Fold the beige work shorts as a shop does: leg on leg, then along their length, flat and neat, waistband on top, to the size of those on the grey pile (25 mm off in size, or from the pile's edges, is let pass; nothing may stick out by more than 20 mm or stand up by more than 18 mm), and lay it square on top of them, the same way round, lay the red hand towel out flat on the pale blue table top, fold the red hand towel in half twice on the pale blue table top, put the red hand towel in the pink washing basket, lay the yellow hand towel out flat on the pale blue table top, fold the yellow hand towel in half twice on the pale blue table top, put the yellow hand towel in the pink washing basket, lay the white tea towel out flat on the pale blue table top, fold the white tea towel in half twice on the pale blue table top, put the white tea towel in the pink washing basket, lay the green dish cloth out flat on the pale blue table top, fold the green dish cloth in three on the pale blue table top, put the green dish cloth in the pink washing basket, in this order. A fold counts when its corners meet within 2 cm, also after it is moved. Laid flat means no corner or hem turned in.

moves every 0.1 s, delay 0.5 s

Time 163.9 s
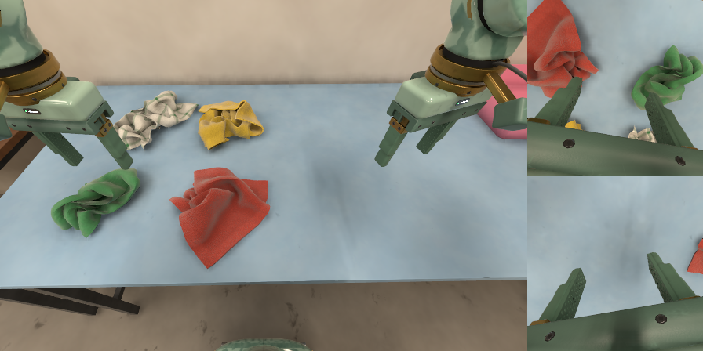C552 R555567312500600501408500462074e616514275 L434570307500600500401500510073e374532271 E500552

R491503504500483500496 L507505495500504500500
R491503503500482500500 L507505495500504500500
R491503503500482500500 L507504496500504500497
R492503503500483500500 L507504496500504500500
R491503503500483500497 L507505495500504500500
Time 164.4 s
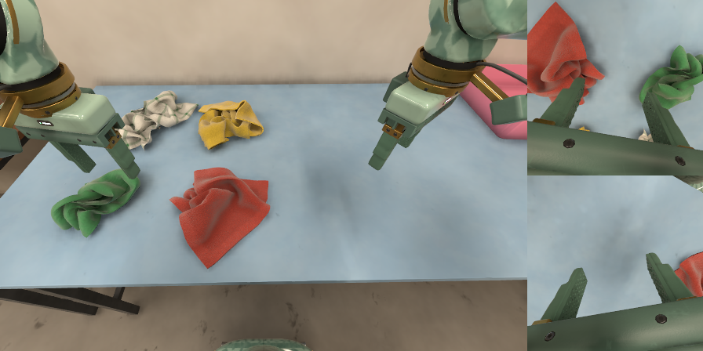C552 R550569314500600500424500435071e613516280 L438572305500600500402500517070e375533273 E500552

R491503503499483500500 L507505495500504500500
R491503504499483500500 L507504496500504500496
R491504504500483500500 L507504496500504500500
R491504503500483501497 L507505496500505500500
R490504503500483500500 L507505495500505499500
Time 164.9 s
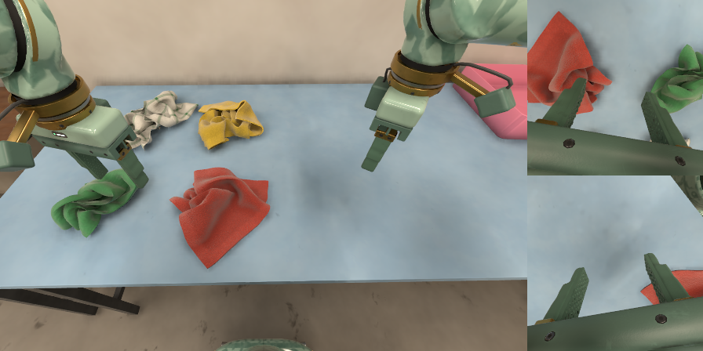C552 R546571316500600501449501414064e610519284 L441574303500600500403500525067e376535275 E500552

R490503503500482500500 L507505495500504499497
R490503504500482500500 L506505496500504500500
R491504504500483500500 L507505496500504501500
R491504504500483501500 L507504495500504501500
R490504503501483501497 L507504495500504500500
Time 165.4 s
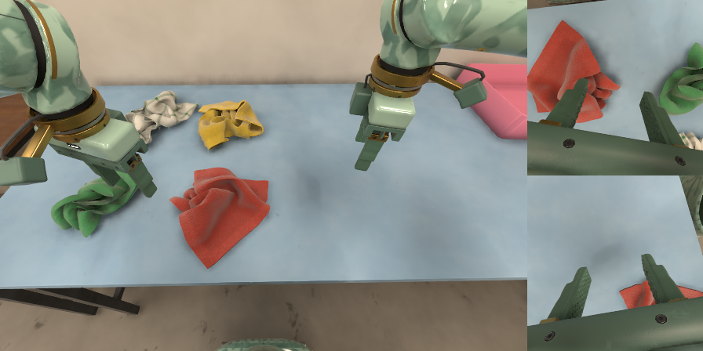C552 R541573318500600500479500402061e606523289 L445577301500600500406500533063e378536277 E500552

R490504503501483501500 L507504496501505500500
R490503504501483500496 L506504496501505501497
R490503504500483500500 L506504496500505501500
R490504504500483501500 L506504496500504501500
R490505504501482501500 L507503496501504500500
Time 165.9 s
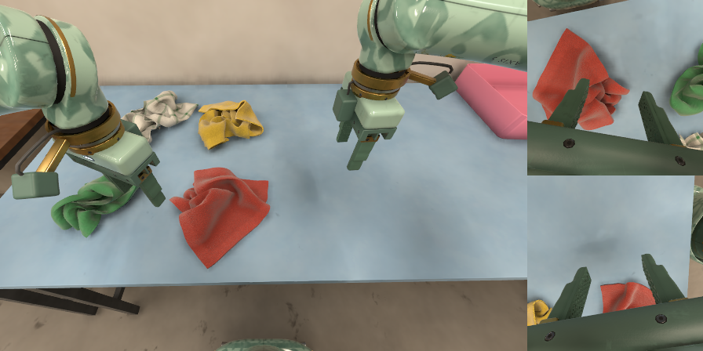C552 R536575321499600500512500401061e602527292 L449580298499600500408499540060e380538280 E500552

R491504504501482501500 L507503497501505500500
R490504504501483501500 L506504497500505501500
R489505504500483501497 L506504496500504501497e507506506
R490506504500483500500 L507504496501504501500
R490506504501483500500 L507504496501505500500
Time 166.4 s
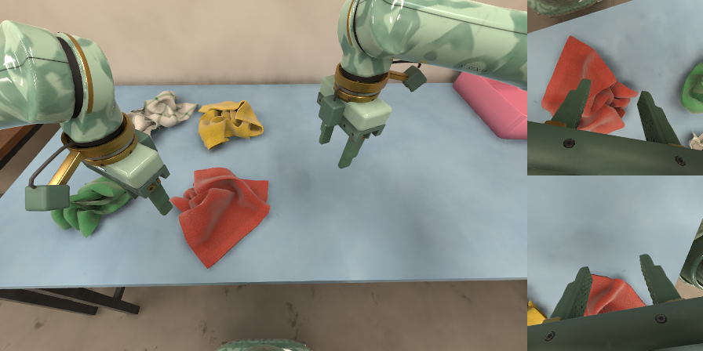C552 R530577323498600501543502410057e597532296 L452582297498600501412498547057e383539283 E500552

R489506504501483501500 L507505496500505500500
R488506504501483501500 L507505496500504501500
R488507504501483501500e489516504 L507505496501504501500
R488508504501482501497 L507506495501505501500
R488509504500482501500 L507507495500505501500
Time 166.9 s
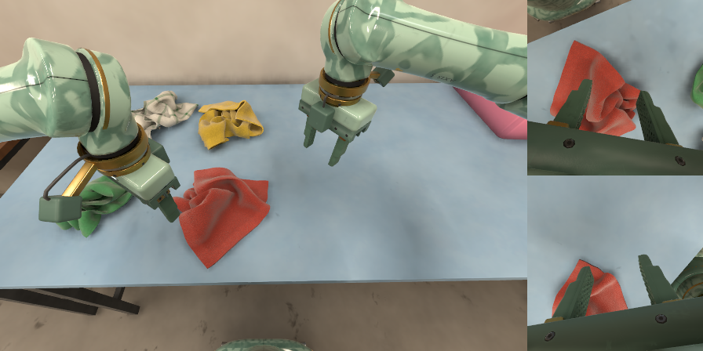C552 R525580326497600501569503428054e592537298 L456585295497600502416496555054e386542286 E500552

R488509504500483500500 L508507495500505500497
R488510504501483500500 L509508495501504500500
R486510503501483501500 L509509494501504501500
R486511504501483501500 L509510494500505501500
R486513504501484501497 L509512495500504501500
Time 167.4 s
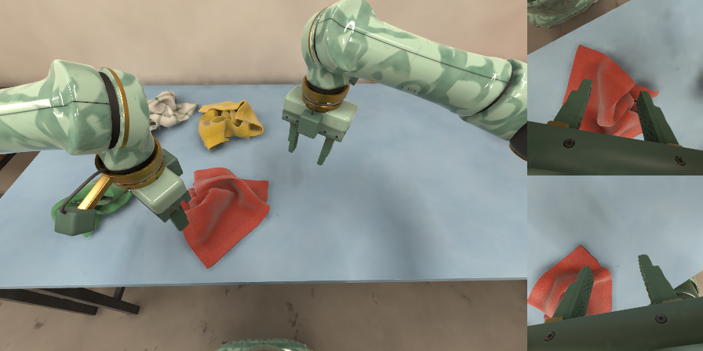C552 R519584328495600502587505451054e588543300 L459587293496600503421495561054e389543288 E500552

R485519504500489501500 L510517494500503500500
R484526503500494500500 L511523493501501500496e511523503
R482536503 L512533491e513533500
R481542503501500500497 L512540490
R484537502 L510536492
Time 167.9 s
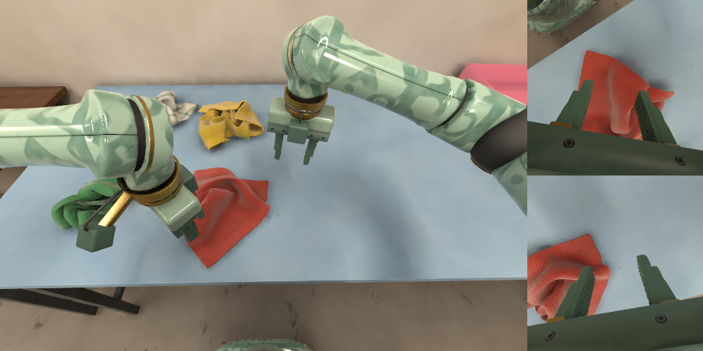C552 R512590331494600501599506484048e579552302 L464593290495600504427493568051e395548292 E500552

R489528501 L508527494500501500500
R494515500 L505514496
hold
R500499500
hold
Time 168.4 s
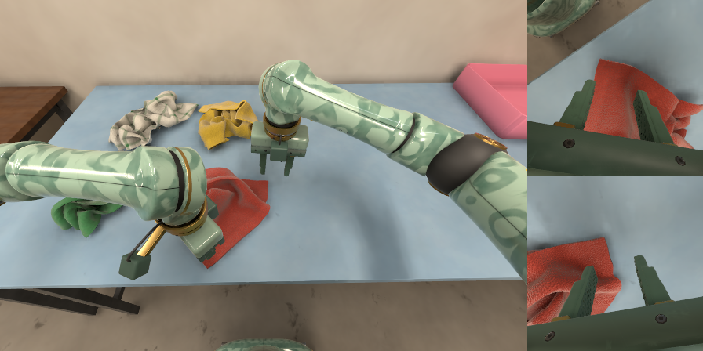C552 R503607333494600500599506492045e569565300 L470609286495600505428493569047e402563292 E500552

hold
R500501500 L500502500
R499504500 L500504499
R497506500 L499506499
R497508499e496509497 L499508499
R497509499 L499510499
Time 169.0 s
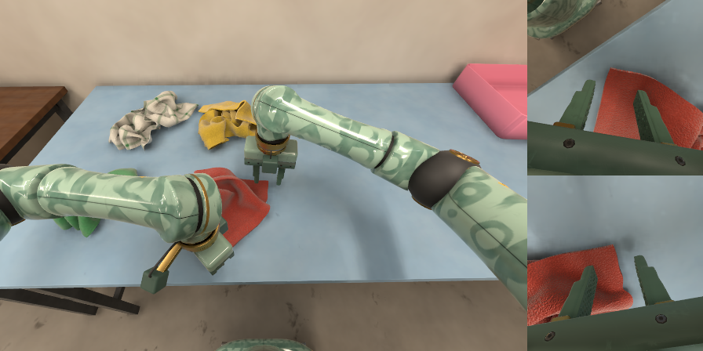C552 R500613333493600501599507492045e567568299 L472614285495600505429493570047e403566291 E500552

R497509500500499501500 L500509499
R498507500 L500507499500499500500
R499505499500500500500 L500505500e500508495
R499502500 Le499506496
hold
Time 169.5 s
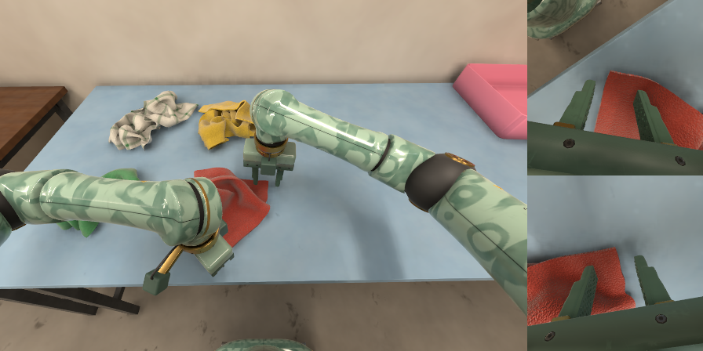C552 R500616333493600501599507492045e566571298 L472617285495600505429493570047e402569289 E500552

L500500499
hold
hold
hold
R501500500
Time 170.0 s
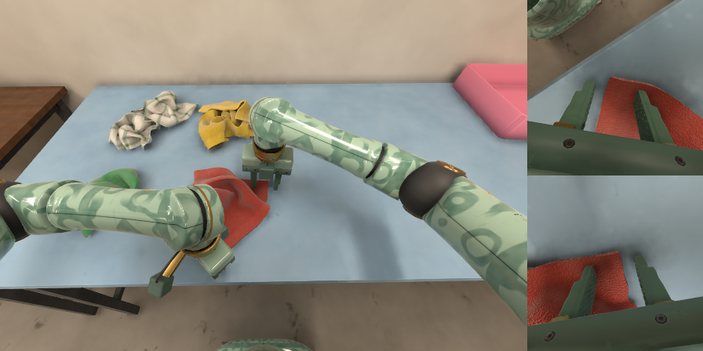C552 R499619333493600501599507492045e565572297 L472620285495600505428493569047e402572288 E500552

R501501500 L500500500
R500502499 L500501500
L500502500
R499502499
L500501499
R500502500
hold
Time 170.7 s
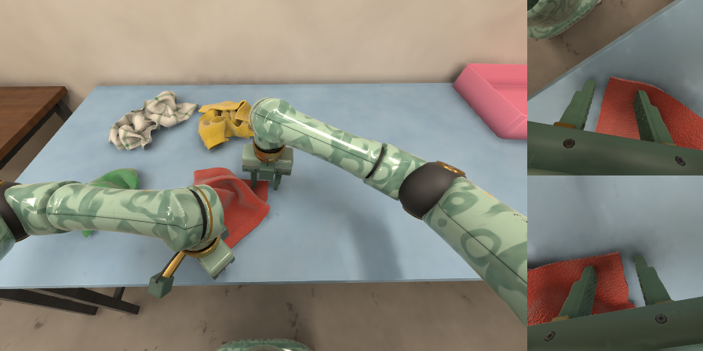C552 R499619334493600501599507492045e565573297 L472621285495600505428493569047e402572287 E500552

R499502500500500500495 L500502500500500500494
R498501500 L499501501
R498501500500500500495 L498501502500500500495
R497501500 L497501502
R497501500500500499495 L497501502500500500494
R497501500 L497501502
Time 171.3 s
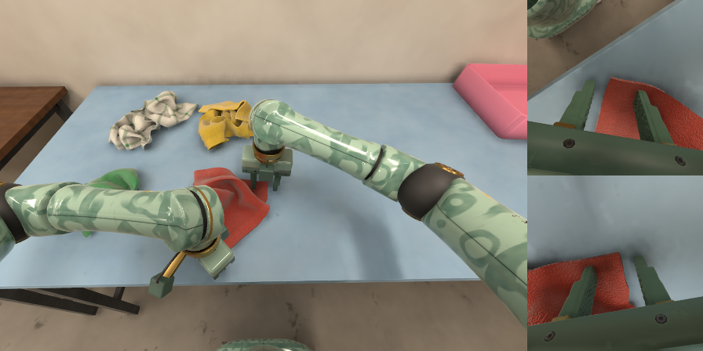C552 R498620334493600501599507492044e565573297 L472621285495600505428493569046e402573287 E500552

R497501499500500500495 L497501502500500500495
R497501500500500500500 L497500502
R497501500500500500494 L497501502500500500495
R496501500 L497501502
R496501500500500500494 L498501502500500500495
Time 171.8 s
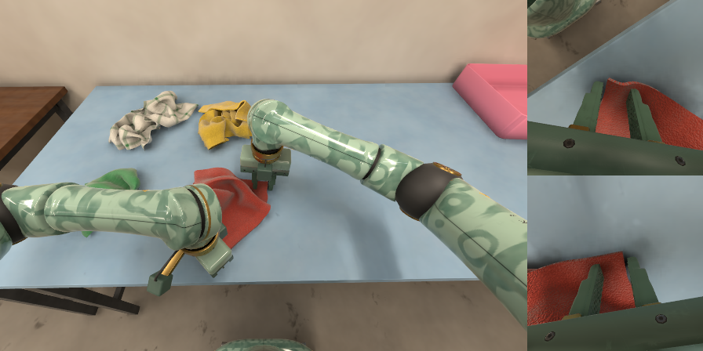C552 R497620334492600501599508492030e564573297 L471621286495600505428493569029e401573287 E500552

R497501500 L498500502
R497501500500500499496 L498501502499500500495
R497501500 L497501502
R497501500500500500497 L497501501500500500497
hold
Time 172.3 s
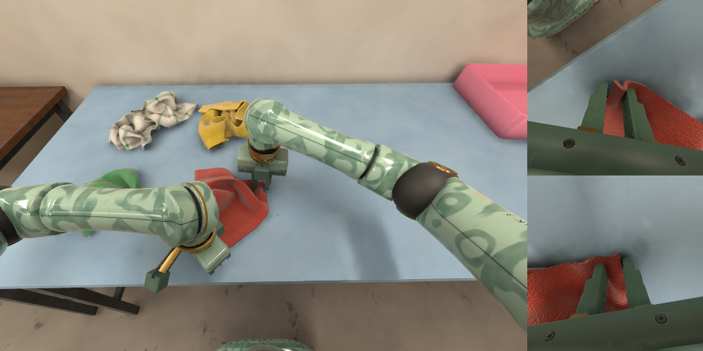C552 R495620334492600501599508492015e562573298 L469621287495600505428493569015e400572286 E500552

hold
hold
hold
L500501500500500500490
hold
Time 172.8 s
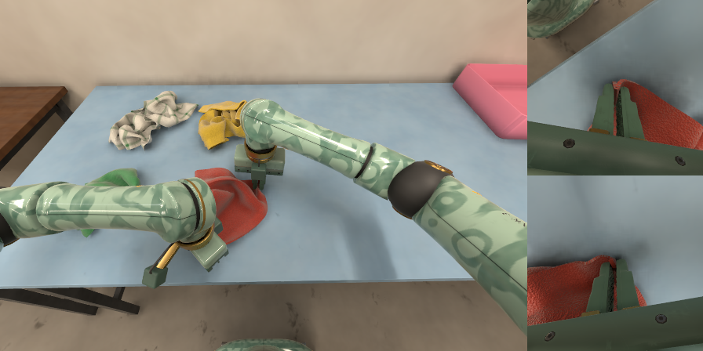C552 R494620334493600501599507492006e560572298 L469621288495600505428493569005e399572286 E500552

hold
hold
hold
R500502500
hold
hold
R500501500
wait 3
R500502500
hold
R500501499
hold
hold
R500502500
hold
hold
R500501500
hold
